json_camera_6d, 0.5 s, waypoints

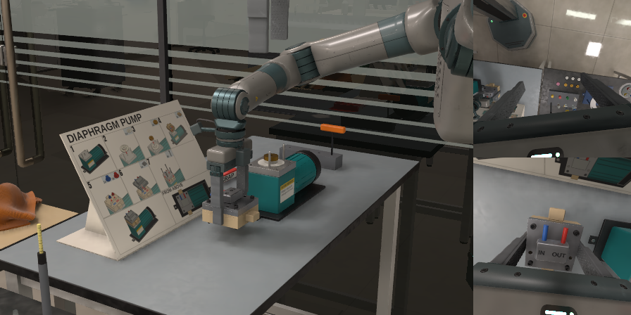R -15 128 1554, 0 96 29, 51 -25 82, 96. L 45 -164 895, 0 95 30, -25 29 -93, 128. Base. Camera 640, 0 -96 -30
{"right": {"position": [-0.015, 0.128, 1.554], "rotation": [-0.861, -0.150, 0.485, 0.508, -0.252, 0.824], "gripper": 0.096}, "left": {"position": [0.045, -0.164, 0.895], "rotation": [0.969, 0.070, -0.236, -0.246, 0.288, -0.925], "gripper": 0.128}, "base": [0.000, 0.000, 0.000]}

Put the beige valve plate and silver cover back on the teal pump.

{"right": {"position": [0.021, -0.005, 1.572], "rotation": [-0.857, -0.158, 0.491, 0.516, -0.253, 0.819], "gripper": 0.086}, "left": {"position": [0.046, -0.164, 0.894], "rotation": [0.969, 0.071, -0.236, -0.246, 0.289, -0.925], "gripper": 0.128}, "base": [0.000, 0.000, 0.000]}
